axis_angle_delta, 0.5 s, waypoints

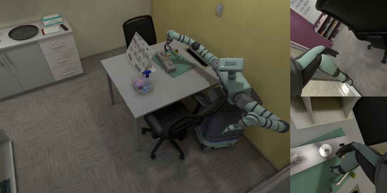R 526 -609 164, -35 33 -88, 55 -69 -47, 40, tips 13 13 105, 20 66 105, 5 65 105. L 325 455 174, 0 0 -100, -100 0 0, 81, tips 13 10 103, 18 -89 104, 3 -89 105. Base. Camera 1088 1104 1440, -12 -65 -75, -99 16 2

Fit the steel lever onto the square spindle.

right position: -6.0 -4.8 -0.6; rotation: 0.27 -0.32 0.91 42.8; gripper: 4.0; thumb: 0.0 -0.1 0.0; index: 0.0 0.0 0.0; middle: 0.0 0.0 0.0
left position: 0.0 0.0 0.0
base: 0.0 0.0 0.0
